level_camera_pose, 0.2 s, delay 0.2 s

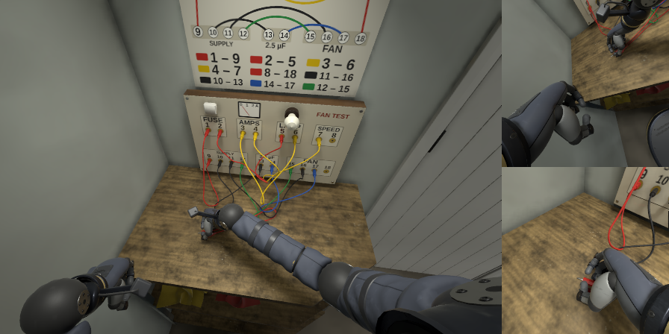R -171 727 385, -42 87 -26, -20 19 96, 7, tips 18 31 107, 18 63 108, 6 44 74, -10 40 66, -22 39 60. L -280 569 154, -1 99 -15, 21 -14 -97, 7, tips 17 -31 106, 18 -63 108, 6 -43 74, -10 -41 66, -22 -39 59. Base. Head -18 46. Camera 728, 0 72 70, 100 0 0
R457682346458587474480519596007t500500500i500500500m500500500r500500500l500500500 L430642288499599485521486403007t500500500i500500500m500500500r500500500l500500500 B500500500 E500500

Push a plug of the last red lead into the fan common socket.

R458682349454587483491514599008
